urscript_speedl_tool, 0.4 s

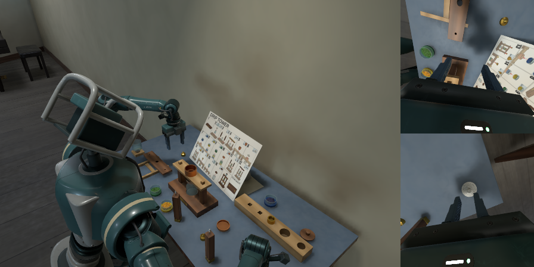R 154 856 471, 7 100 4, 38 1 -93, 30. L -144 735 1126, 0 100 0, 80 0 60, 71. Base. Camera 924, -1 51 86, 100 3 0

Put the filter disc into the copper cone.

speedl(in_tool([0.001, 0.004, 0.013, 0.00, 0.00, 0.00]), a=5) # right
rq_move(186) # right
speedl(in_tool([-0.001, 0.000, 0.001, 0.00, 0.00, 0.00]), a=5) # left
rq_move(92) # left
set_base([0.000, 0.000, 0.000])
